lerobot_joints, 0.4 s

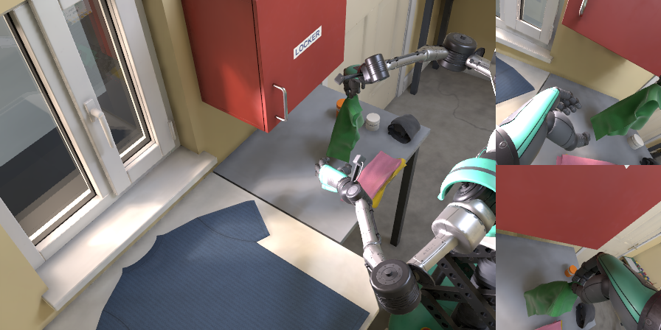R joints 101 15 -76 89 49 -115 95, 556 -28 1079, 9 -6 -99, 81 -58 10, 0, tips 16 42 123, 21 56 125, 4 56 125, -12 51 121, -28 53 109. L joints 47 80 -62 130 10 -21 137, 493 142 943, 29 -83 -47, -94 -33 0, 50, tips 14 -14 124, 21 -79 125, 4 -79 125, -13 -80 122, -28 -82 110. Torso joints 232. Base. Camera -88 1105 2169, 48 -48 -73, -77 -63 -9
{"right_j1.pos": 101.4, "right_j2.pos": 14.7, "right_j3.pos": -75.6, "right_j4.pos": 89.4, "right_j5.pos": 48.6, "right_j6.pos": -115.1, "right_j7.pos": 94.8, "right_grip.pos": 0, "right_thumb_x.pos": 15.6, "right_thumb_y.pos": 42.0, "right_thumb_z.pos": 123.0, "right_index_x.pos": 21.0, "right_index_y.pos": 56.4, "right_index_z.pos": 124.9, "right_middle_x.pos": 3.9, "right_middle_y.pos": 55.9, "right_middle_z.pos": 125.0, "right_ring_x.pos": -12.3, "right_ring_y.pos": 51.2, "right_ring_z.pos": 121.4, "right_little_x.pos": -27.8, "right_little_y.pos": 52.9, "right_little_z.pos": 109.1, "left_j1.pos": 47.4, "left_j2.pos": 79.8, "left_j3.pos": -62.4, "left_j4.pos": 129.9, "left_j5.pos": 10.4, "left_j6.pos": -21.5, "left_j7.pos": 137.1, "left_grip.pos": 52, "left_thumb_x.pos": 14.4, "left_thumb_y.pos": -14.4, "left_thumb_z.pos": 124.2, "left_index_x.pos": 21.2, "left_index_y.pos": -78.8, "left_index_z.pos": 125.3, "left_middle_x.pos": 4.1, "left_middle_y.pos": -79.4, "left_middle_z.pos": 125.3, "left_ring_x.pos": -12.6, "left_ring_y.pos": -79.9, "left_ring_z.pos": 121.7, "left_little_x.pos": -28.1, "left_little_y.pos": -81.8, "left_little_z.pos": 109.6, "t1.pos": 232.3, "forward.pos": 0.0, "left.pos": 0.0, "turn_left.pos": 0.0}

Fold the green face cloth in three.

{"right_j1.pos": 101.4, "right_j2.pos": 14.7, "right_j3.pos": -75.6, "right_j4.pos": 89.4, "right_j5.pos": 48.6, "right_j6.pos": -115.1, "right_j7.pos": 94.7, "right_grip.pos": 0, "right_thumb_x.pos": 15.7, "right_thumb_y.pos": 48.0, "right_thumb_z.pos": 121.0, "right_index_x.pos": 21.2, "right_index_y.pos": 52.4, "right_index_z.pos": 123.5, "right_middle_x.pos": 4.0, "right_middle_y.pos": 53.6, "right_middle_z.pos": 124.0, "right_ring_x.pos": -12.3, "right_ring_y.pos": 51.2, "right_ring_z.pos": 121.4, "right_little_x.pos": -27.7, "right_little_y.pos": 53.5, "right_little_z.pos": 109.1, "left_j1.pos": 47.4, "left_j2.pos": 79.8, "left_j3.pos": -62.4, "left_j4.pos": 129.9, "left_j5.pos": 10.3, "left_j6.pos": -21.5, "left_j7.pos": 137.1, "left_grip.pos": 52, "left_thumb_x.pos": 14.6, "left_thumb_y.pos": -14.6, "left_thumb_z.pos": 124.2, "left_index_x.pos": 21.2, "left_index_y.pos": -79.0, "left_index_z.pos": 125.3, "left_middle_x.pos": 4.1, "left_middle_y.pos": -79.5, "left_middle_z.pos": 125.3, "left_ring_x.pos": -12.6, "left_ring_y.pos": -79.3, "left_ring_z.pos": 121.8, "left_little_x.pos": -28.0, "left_little_y.pos": -81.2, "left_little_z.pos": 109.6, "t1.pos": 232.3, "forward.pos": -0.2, "left.pos": 0.0, "turn_left.pos": 0.0}
